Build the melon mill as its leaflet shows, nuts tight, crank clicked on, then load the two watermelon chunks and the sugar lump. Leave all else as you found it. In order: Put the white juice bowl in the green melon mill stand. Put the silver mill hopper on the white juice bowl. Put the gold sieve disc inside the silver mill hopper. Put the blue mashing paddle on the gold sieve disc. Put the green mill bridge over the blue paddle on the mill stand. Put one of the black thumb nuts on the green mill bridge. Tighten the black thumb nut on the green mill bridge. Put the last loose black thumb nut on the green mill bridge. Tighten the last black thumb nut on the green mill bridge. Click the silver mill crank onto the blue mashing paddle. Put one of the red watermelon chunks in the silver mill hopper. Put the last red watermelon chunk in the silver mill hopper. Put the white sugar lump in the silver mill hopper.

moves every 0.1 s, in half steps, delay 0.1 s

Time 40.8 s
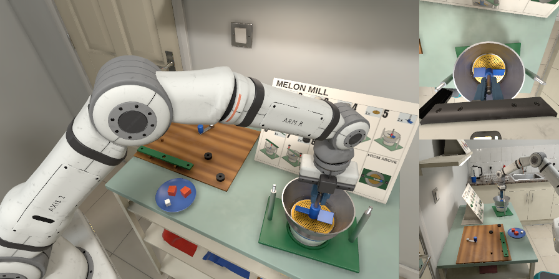C542 R554638342500600499595499469011e470544322

R500506500
hold
hold
R500502500500500500517
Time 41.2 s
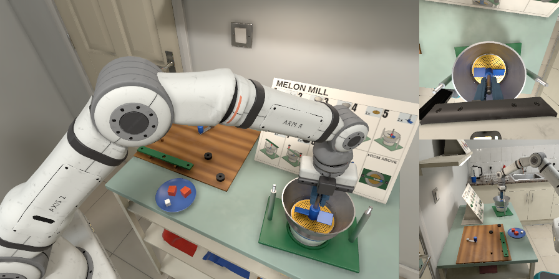C542 R554638342500600499595499469011e470545322

R500496500
R499476502
R499452502
R499434502
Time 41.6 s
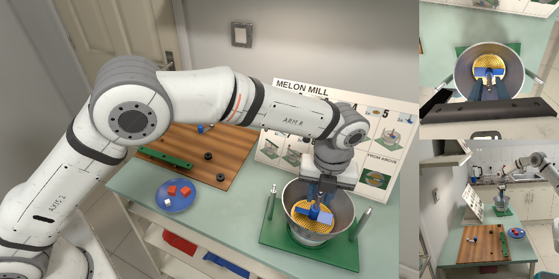C542 R554634342500600499595499469028e469543322

R495428504
R475430518
R447440533500502500522
R419454552500508500500
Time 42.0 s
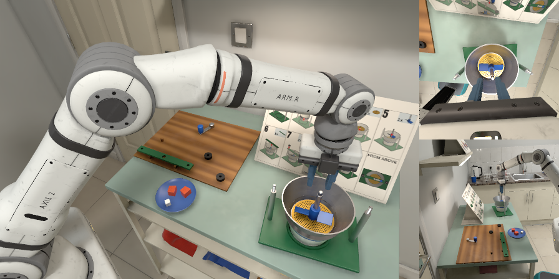C542 R549620346501600499595499468029e462537322

R403468563500516500500
R396484568502528501500
R395498569502538501500
R395514569501548503500
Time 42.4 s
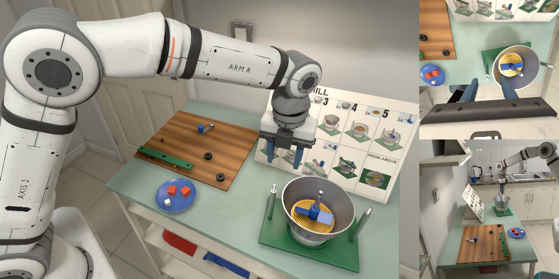C542 R528616359501600499587499451050e447527325

R395524569501552503500
R396532568502556501500
R397536566502558501500
R398538567502560501500
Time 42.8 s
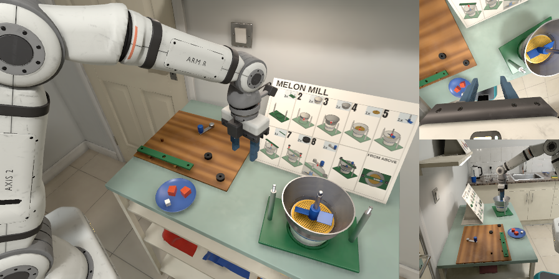C542 R506622373500600499562499421050e436522329

R400540568502562501500
R400542568502564501500
R401542566502564501500
R403542567502562501500
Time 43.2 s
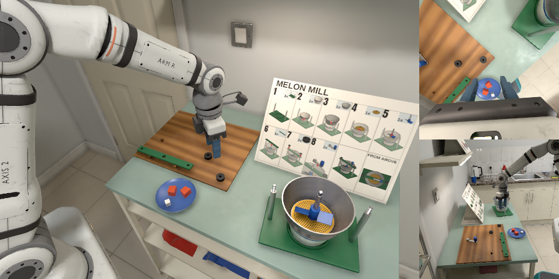C542 R485631387500600499522500402050e429521334

R402542569502560501500
R402544569502558501500
R402546569502556501500
R403548567502550501500
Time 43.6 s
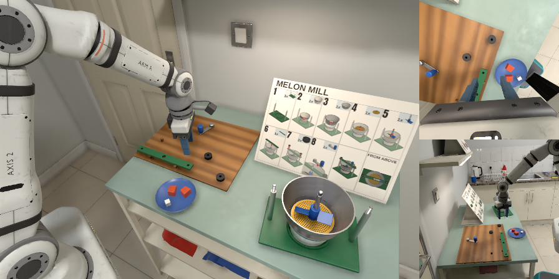C542 R465640401500600500480500402050e424522342

R403548567502546501500
R408550563502536501500
R415552558500526500500
R439548542500514500500
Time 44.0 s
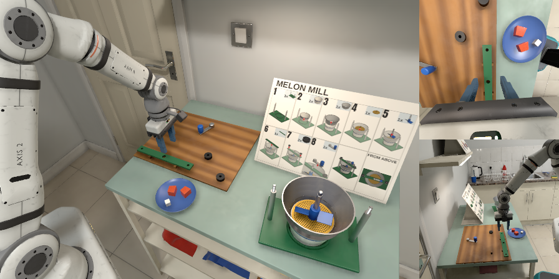C542 R446651413500600499455500411050e419526353

R463540527
R484522511
hold
hold
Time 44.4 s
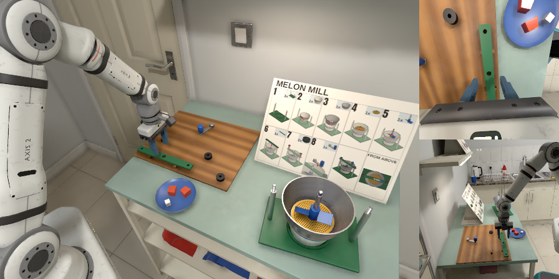C542 R441656417500600500453500412050e418529358

hold
hold
hold
R502514501
R503530499
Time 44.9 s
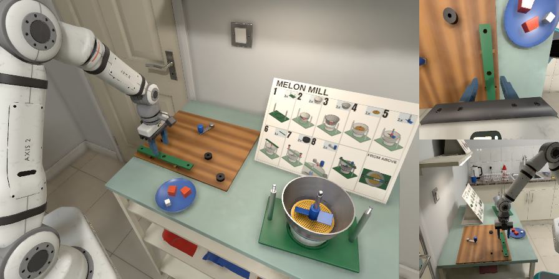C542 R441656417500600500453500412050e419529358

R503544499
R501546498
R500542500
R500534500502500501460
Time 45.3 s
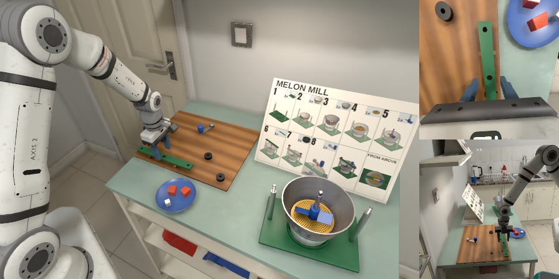C542 R441665417500600500453500412050e421534363

R500520500502500501460
R500506500500500500460
R500500500500500500460
R500500500500500500463
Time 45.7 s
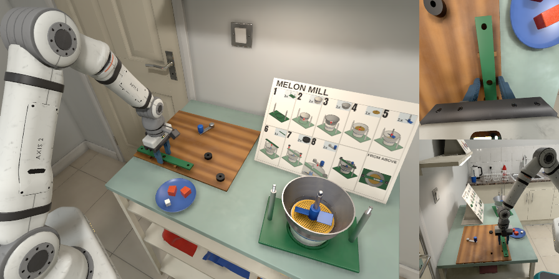C542 R441668417500600500453500412032e422535365

R500500500
R500496500
R502478497
R510456492
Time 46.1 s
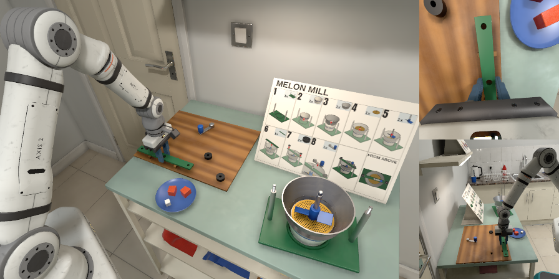C542 R441668417500600500453500412028e421534364

R533438476
R560432459
R580432446
R589436439
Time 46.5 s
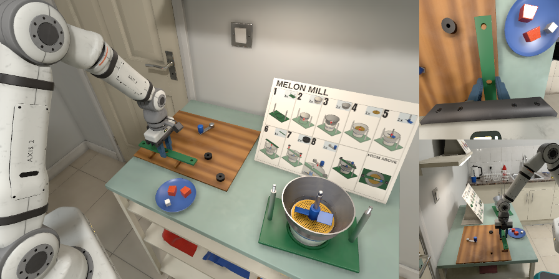C542 R450656411499600501453500412028e423527352

R591438436498498499500
R593440435498496499500
R595442436499494497500
R595444436
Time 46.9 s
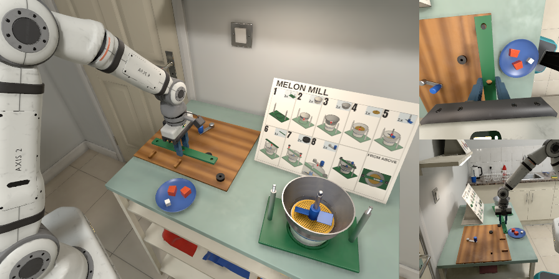C542 R469643398499600500455500411028e427523341

R595446436498496499500
R597446437498496499500
R598448435498494499500
R598450435498494499500
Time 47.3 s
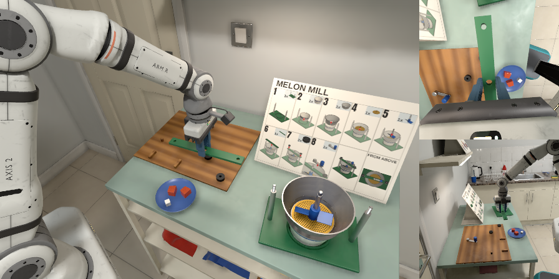C542 R489632385500600500458500409028e431521333

R600454437500494500500
R601458435500496500500
R602462433498496499500
R603468431498496499500
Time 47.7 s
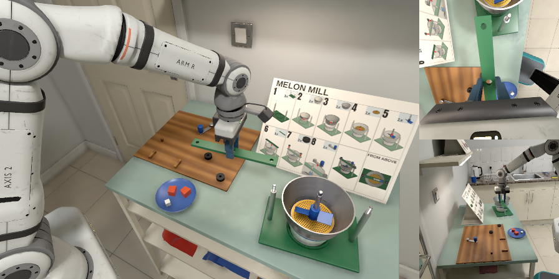C542 R509623372499600501461500408028e439523328

R603478431498494499500
R604486430
R604494430498496499500
R602502429501496498500
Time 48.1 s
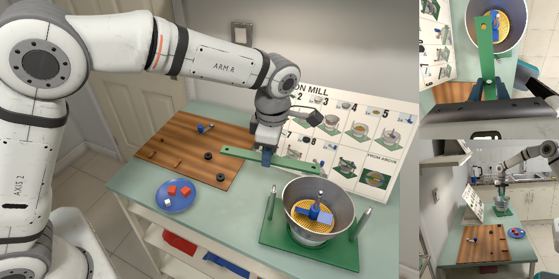C542 R531618358500600500464500407028e452529325

R598512431
R591520436
R568528454498500499500
R540530473
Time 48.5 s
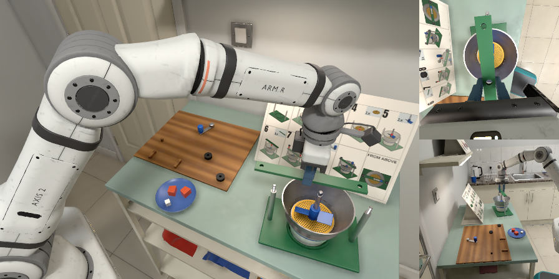C542 R551621344500600501466501406028e465539321

R516518489
hold
hold
hold
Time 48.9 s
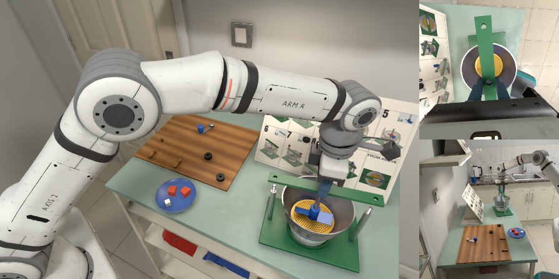C542 R554625342500600500466500406028e467541321

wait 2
R500500500
R500506500
R500510500
R500512500
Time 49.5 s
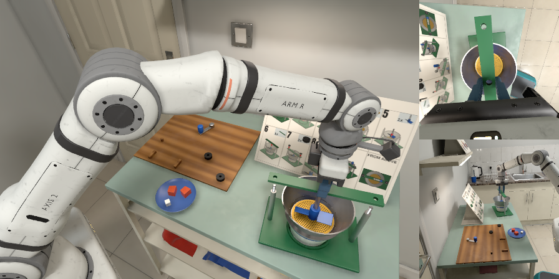C542 R554626342500600500466500406028e467541321

R499510502
R497510501
R498510499
R500512500
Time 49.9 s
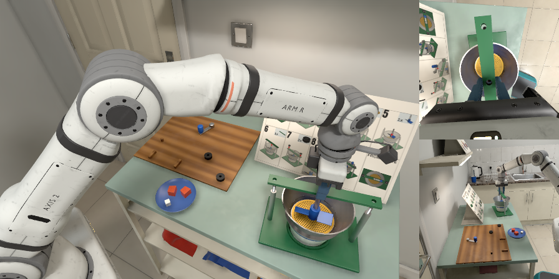C542 R554628342500600500466500406028e468542321

R500512500
R500510500
R500510500
R500510500
